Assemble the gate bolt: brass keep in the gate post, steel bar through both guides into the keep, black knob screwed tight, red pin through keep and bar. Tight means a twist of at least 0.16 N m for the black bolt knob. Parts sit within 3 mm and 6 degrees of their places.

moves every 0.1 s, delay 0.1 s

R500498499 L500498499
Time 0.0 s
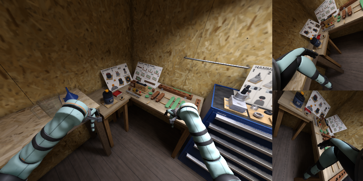C534 R557626348500600500483500599080t513490603i518589604m503590605e589621270 L447604328500600500517500401080t513510603i520411604m505411605e400601268

hold
Li501500500
Lm501500500
Li502500500m502500500
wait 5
B502500498
B507501494
B515502488
B523503481
B530504475
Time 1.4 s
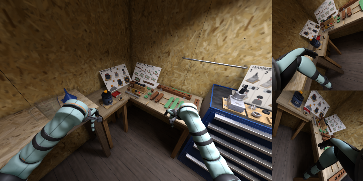C534 R556626349500600500483500599080t513490603i518589604m503590605e588621272 L447604329500600500517500401080t513510603i520411604m505411605e400601270

B536504469
B543505464
B549505460
B553505456
B557506451
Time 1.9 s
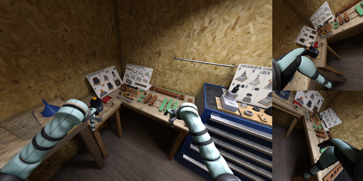C534 R557626349500600500483500599080t513490603i518589604m503590605e589621272 L447604328500600500517500401080t513510603i520411604m505411605e401601273

B561506448
L500499499 B565506446
B566506445
B567506444
B567506444
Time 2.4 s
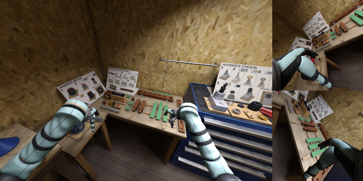C534 R557626349500600500483500599080t513490603i518589604m503590605e589621270 L447604328501600500517500401080t513510603i520411604m505411605e401601268

B567506444
B565506446
B562506448
B559506450
B555506454
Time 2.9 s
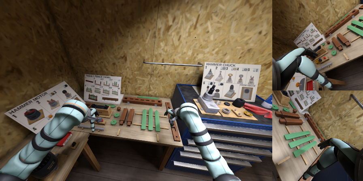C534 R557626348500600500483500599080t513490603i518589604m503590605e589621270 L447604327501600500517500401080t513510603i520411604m505411605e401601272

B551505458
B545505462
B539504467
B532504473
B525503479
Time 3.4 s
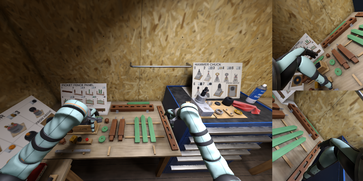C534 R557626347500600500483500599080t513490603i518589604m503590605e589621269 L447604327500600500517500401080t513510603i520411604m505411605e401600269

R500498497 B518502485
B511501491
hold
hold
hold
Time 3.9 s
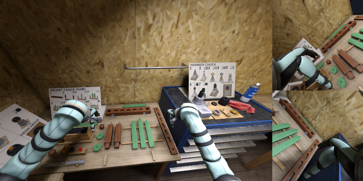C534 R557626347500600500483500599080t513490603i518589604m503590605e589621268 L447604327500600500517500401080t513510603i520411604m505411605e400600267

hold
hold
hold
R500498499 L500501499e494495501
R500497498e500504504 L500504498e484487503
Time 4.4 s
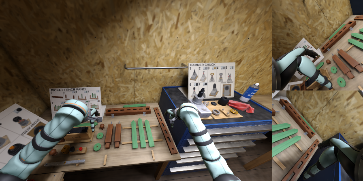C534 R557626348500600500483500599080t513490603i518589604m503590605e589621269 L447604328500600500517500401080t513510603i520411604m505411605e399600267

Re500507507 L499508498e480485505
R500497499e501510510 L499512499e481488506
Re501512513 L499514500e483491507
Re501514514 L500516500e484493507
Re502513515 L500516499e486495507
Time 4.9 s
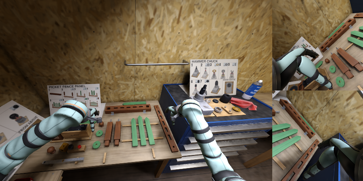C535 R557619346500600500483500599080t513490603i518589604m503590605e589619271 L447604325500600500517500401080t513510603i520411604m505411605e391588267

R500498499e503512515 L500515498e488496507
Re504510514 L500513498e490495507
R500499499e504508512 L499510499e492493506
Re503505509 L500506499e494491505
L500502498e495489503
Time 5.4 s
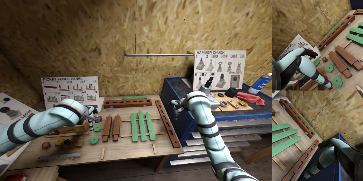C538 R558608340500600500484500599080t513490603i518589604m503590605e593614273 L448602320500600500517500401080t513510603i520411604m505411605e385573265

Le497490501
hold
hold
hold
hold
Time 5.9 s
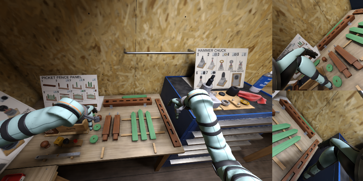C538 R558607340500600500484500599080t513490603i518589604m503590605e593613273 L448601319500600500517500401080t513510603i520411604m505411605e384569265

R500499499
L497502500e498497498
L492506501499501500500e494492494
L485510502e489486490
L477514503500502500500e485480484
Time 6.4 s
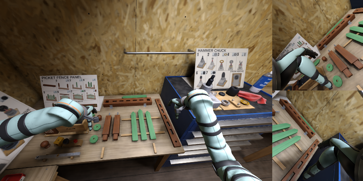C538 R558607340500600500484500599080t513490603i518589604m503590605e593614273 L446604320500600499516499401080t513510603i520411604m505411605e382565263

L469516504500504500500e482475478
L460515504501505500500e481470472
L452515502503505500500e482471467
L447511498505506500500e484469463
L444508493506507499500e486469459
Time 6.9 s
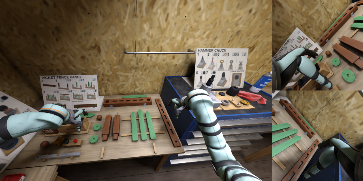C538 R558607339500600500484500599080t513490603i518589604m503590605e593614273 L425613322499600502508502400080t513510603i520411604m505411605e372549246

L444504488507508499500e491474459
L447500484507507500500e493478458
L453497481507507499500e497482463
L462497479507506499500e499486467
L471496481506504499500e500491473
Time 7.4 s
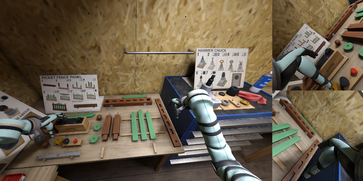C538 R558607340500600500484500599080t513490603i518589604m503590605e593614273 L398615316501599514495514401080t513510603i520411604m505411605e369539228

L481497485503503499500e501494483
L491498492501502500500
hold
L501499499
L501499499
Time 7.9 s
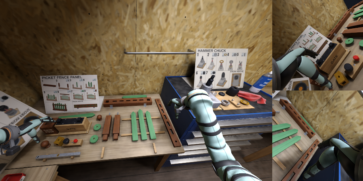C538 R558607340500600500484500599080t513490603i518589604m503590605e593614273 L389614310502598519490520402080t513510603i520411604m505411605e369536219

hold
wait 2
L502498499
L502497499
hold
hold
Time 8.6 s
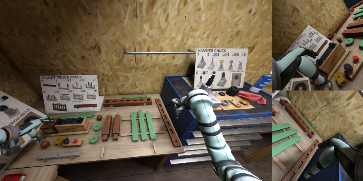C538 R558607340500600500484500599080t513490603i518589604m503590605e593614273 L389614310502598519490519402080t513510603i520411604m505411605e369535219

L501505499t500499500i500503501m500501500
L500513500t500494501i500509501m500507500
L500520501501501500500t500489501i500514501m500512500
L500524501t500485501i500512500m500512500
L500525501500501500500i500504500m500511500
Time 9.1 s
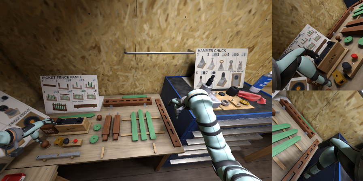C538 R558607340500600500484500599080t513490603i518589604m503590605e593614273 L389619310502598520489520403074t513505604i520420606m505417605e369538222

L501524501500501500500t500489500i500504500m500505500
L501523500t500499500i500502500m500501500
L500521499t500494500m500503500
L500516499t500501500i500501500m500502500
L501511499501501500500
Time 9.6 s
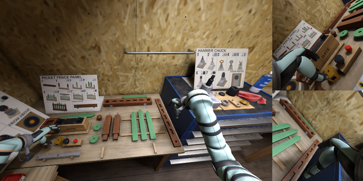C538 R558607340500600500484500599080t513490603i518589604m503590605e593614273 L389633311503598520488520403053t513492605i520427605m505426605e367548226

L501506499
L501501499500500501500
L501499499
hold
hold
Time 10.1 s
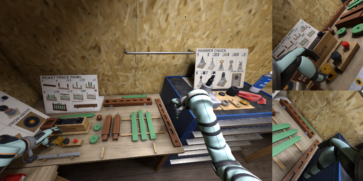C538 R558607340500600500484500599080t513490603i518589604m503590605e593614273 L389637311502598520487520403052t513493605i520428606m505428605e367551226

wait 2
L500505500500501500500
L500512500500502500500
L500515499500502500500
L501513499
L500511499
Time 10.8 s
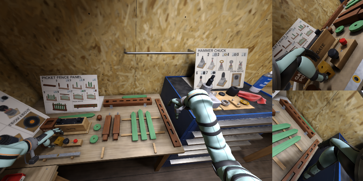C538 R558607340500600500484500599080t513490603i518589604m503590605e593614273 L389642311503598520485520403052t513493605i520428606m505428605e367555227

L501509499
hold
L501500499
L501499499
hold
Lt500498500i500502500m500503500
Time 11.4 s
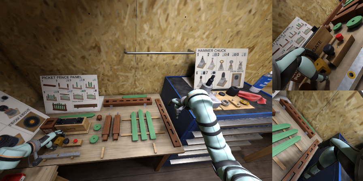C538 R558607340500600500484500599080t513490603i518589604m503590605e593614273 L389646311503598520485520403052t513493605i520428606m505428605e367560227

Lt500496500i500504500m500505500
Li500504500m500505500
Lt500496500i500505500m500505500
Lt500496500i500505500m500505500
Lt500496500i500505500m500505500
Lt500496500i500505500m500505500
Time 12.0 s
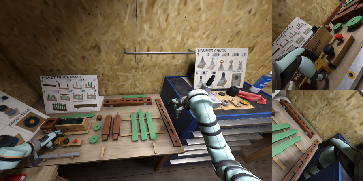C538 R558607340500600500484500599080t513490603i518589604m503590605e593614273 L389646311503598520485520403041t513488605i520434606m505435605e367560227

Lt500496500i500505500m500500499
Lt500496500i500506500m500499500
Lt500496500i500501500
Lt500495500
Lt500499500i500503500m500501500
Lt500494499i500507499m500504499
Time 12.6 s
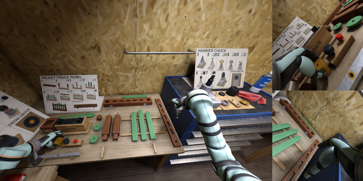C538 R558607340500600500484500599080t513490603i518589604m503590605e593614273 L389646311503598520485520403032t513482605i520438606m505436605e367560227

Lt501488497i499510498m500507498
Lt501484496i499512497m500508498
Li499511497m500506498
Lt501483495i499511497m500507498
hold
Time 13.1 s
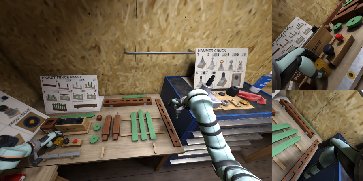C538 R558607340500600500484500599080t513490603i518589604m503590605e593614273 L389646311503598520485520403030t512482605i521440605m506439605e367560227

Lt502482496
L500497499
L500490499
L501480499
L501467499
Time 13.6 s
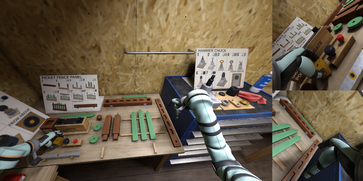C538 R558607340500600500484500599080t513490603i518589604m503590605e593614273 L389643311503598520485520403030t512482605i521440605m506439605e367556227

L501457499
L500453501500496500500t504482495i498510498
L497454503500490500500
L493462507500480500500
L490472510500472500500e502492504
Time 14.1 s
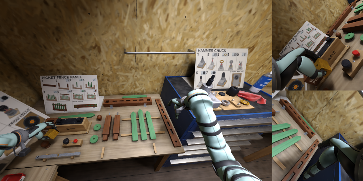C538 R558607340500600500484500599080t513490603i518589604m503590605e593614273 L387621313500598520501520402029t514481605i520440605m506439605e368540224

L489481512500468500500e502499515
L489487514500467500500e502503522
L489491514501467501500
L488493513501466501500
L488494514500466501500t500483496
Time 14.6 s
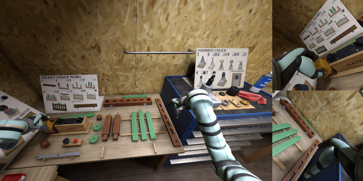C538 R558607339500600500484500599080t513490603i518589604m503590605e593613273 L380615319490598517553520417029t514481605i520440606m506439605e369540231

L489495514500467501500
L489495514500467501500
L489494514500466501500e515509541
L489495514500466501500e518507541
L488496515501467501500e521508541
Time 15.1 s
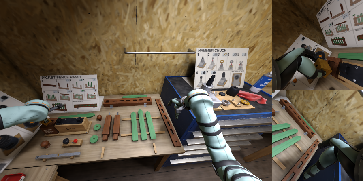C538 R558607339500600500484500599080t513490603i518589604m503590605e593614273 L372614327482598505594519471029t513482605i520440606m506439605e376546254

L489502514501469501500e523512540
L491508511500473501500e523514535
L494512507500483501500
L498512502501492501500
L500509499
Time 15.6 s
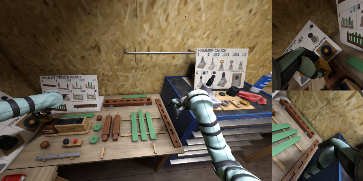C538 R558607339500600500484500599080t513490603i518589604m503590605e593614272 L368619332481598497598520509029t513482605i520440606m506439605e384551266

L500503499
L501500499
L501500499
L501500499
hold
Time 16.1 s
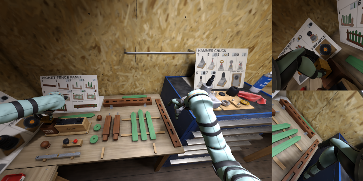C538 R558607339500600500484500599080t513490603i518589604m503590605e593614273 L368621333480598498597520510029t513482605i520440606m506439605e385553268

hold
hold
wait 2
L500498499497499500500
L499498500494498499500
L498498501491497497500
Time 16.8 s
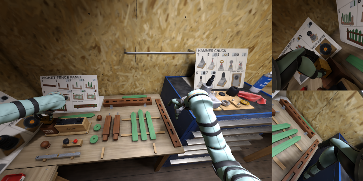C538 R558607339500600500484500599080t513490603i518589604m503590605e593614273 L367622332480598495597520510029t513482605i520440606m506439605e386554269

L498498500490496496500
L499497500492496497500
L500497500494497499500t503483496m499506499
L500497499
hold
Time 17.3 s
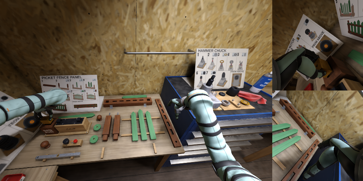C538 R558607339500600500484500599080t513490603i518589604m503590605e593614272 L366622332486597479598517514029t514482605i520440606m505439605e391556274

hold
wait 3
Lt500483495
hold
hold
hold
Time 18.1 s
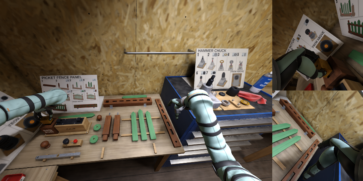C538 R558607339500600500484500599080t513490603i518589604m503590605e593614273 L366622333486597479598517514029t514482604i520440606m505439605e391556274

hold
hold
L501496498
hold
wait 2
L501498499499501500500
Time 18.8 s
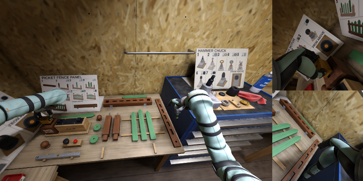C538 R558607339500600500484500599080t513490603i518589604m503590605e593614273 L366622332486597479598517514029t513482604i520440606m505439605e391556274

L501500499498502500500
L501502499498502500500
L501503499
L501503498
L500502498
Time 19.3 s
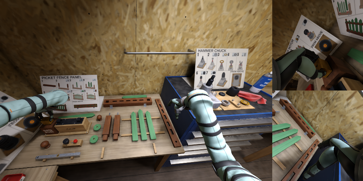C538 R558607339500600500484500599080t513490603i518589604m503590605e593614273 L366624332485596477598517511029t513482604i520440606m505439605e392558275

L500502499
L501503499
L501503499
L501503499
hold
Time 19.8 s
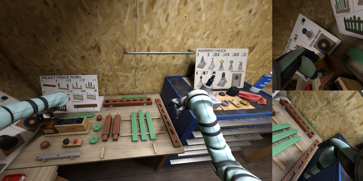C538 R558607339500600500484500599080t513490603i518589604m503590605e593614273 L366627332485596477598517511029t513482604i520440606m505439605e392560275

L501498498
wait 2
L501497499t500486497i500508498m500505498
L501498499t500495499i500503499m500502499
Lt500501500i500499500m500499500
Lm500499500
Lt500502500i500498500m500498500
Lt500503500i500498500m500498500
Lt500506500i500494500m500495500
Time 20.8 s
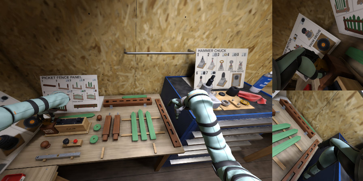C538 R558607339500600500484500599080t513490603i518589604m503590605e593614273 L366628332485596477598517511033t513483604i520438606m505437605e392560275

Lt500511500i500490500m500490500
Lt500512500i500488500m500489500
Lt500512500
Lt500510500
Lt501500500i500501500m500502500
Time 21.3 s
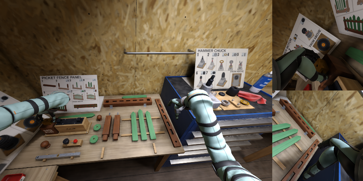C538 R558607339500600500484500599080t513490603i518589604m503590605e593614273 L366627333486596477598517511055t512494604i520426606m505426605e392560275

L500492498t500495500i500504500m500505500
L501481498500501500500t500495500
L507474491501510499500t500495500i500504500m500504500
L515472480502521497500t500499500i500499500m500501500
L522482469502531495500t500494500i500502500m500503500
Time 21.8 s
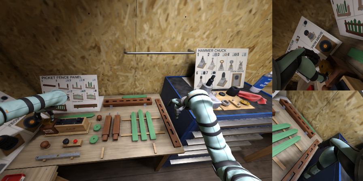C538 R558607339500600500484500599080t513490603i518589604m503590605e593614272 L368620330484597480599516501050t513493604i520429606m505430605e384551267

L528495462502540494500t500498500i500502500m500501500
L531502459503544494500t500494500m500503500
L532504460503544493500t499500500m501500500
L532504460503545493500t500501500m500499500
L532504460503545493500t500502500m500499500
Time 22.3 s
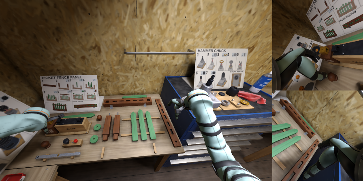C538 R558607340500600500484500599080t513490603i518589604m503590605e593614273 L382618313484599497578510438044t513488605i520431606m505432605e371545242

L531511461503544493500
L529519464503541494500
L522529472502531495500
L513536483501519496500
L506533492500509497500
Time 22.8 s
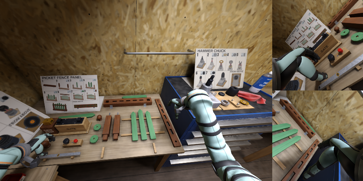C538 R558607340500600500484500599080t513490603i518589604m503590605e593614274 L398629295497599510513510401046t513490605i520431606m505431605e368543221

L502524496500503499500e499513511
L501512498
hold
L501499498
hold
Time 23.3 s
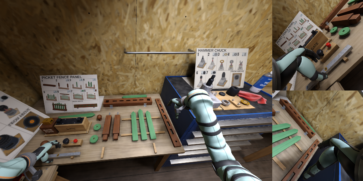C538 R558607340500600500484500599080t513490603i518589604m503590605e593613273 L399638293499599510508510401046t513490605i520431606m505431605e367546223

hold
hold
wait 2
L501504499t500498500i500502500m500502500
L501510500t500495500i500505500m500505500
L501514500m500505500
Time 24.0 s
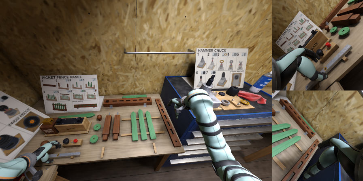C538 R558607340500600500484500599080t513490603i518589604m503590605e593614273 L399640293499599510508510401045t513489605i520432606m505432605e367548224

L500515500t500495500i500505500m500505500
L501512499t500496500i500506500m500505500
L501508499t500496500i500506500m500505500
L501503499t500496500i500506500m500505500
L500500499t500496500i500506500m500505500
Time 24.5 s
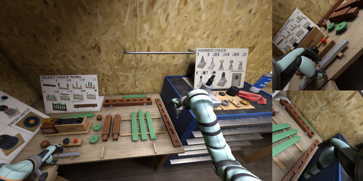C538 R558607340500600500484500599080t513490603i518589604m503590605e593614273 L400647293499599510508510401030t513483605i520441606m505440605e367553227

Lt500495500i500506500m500505500
Lt500495500i500507500m500505500
Lt500495500i500507500m500505500
Lt500495500i500507500m500505500
Lt500495500i500501499m500505500
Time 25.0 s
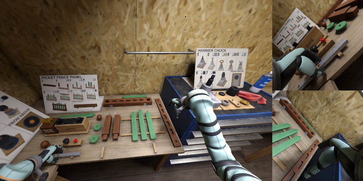C538 R558607340500600500484500599080t513490603i518589604m503590605e593614273 L400647293499599510508510401016t513476605i520449606m505447605e367553227

Lt500495500m500505500
Lt500499500
Lt500495498i499507499m500503498
Lt501489496i498510498m499505496
Lt501484494i498511497m499507495
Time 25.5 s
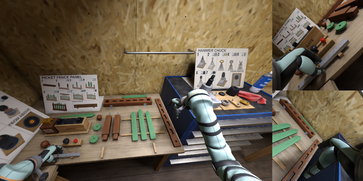C538 R558607340500600500484500599080t513490603i518589604m503590605e593614273 L400647293499599510508510401011t513474605i520451606m506451606e367553227

Lm499507497
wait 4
L500499499
hold
hold
L500490499
L500480499
L501469500
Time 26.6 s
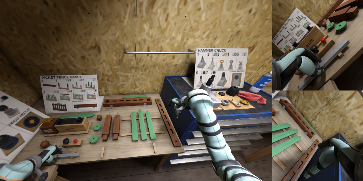C538 R558607339500600500484500599080t513490603i518589604m503590605e593613273 L399645293499599510508510401009t512473604i520452606m505451605e367550225

L505460502
L516460507
L528467513
L538479519
L544488523e504514542
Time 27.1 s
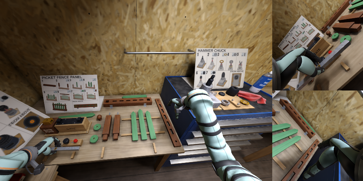C538 R558607340500600500484500599080t513490603i518589604m503590605e593614274 L408627298499599510508510401009t512473604i520452606m505451605e368545228

L546492524
L546492523
L546492522
L546492523e521515549
L545493524e525511548
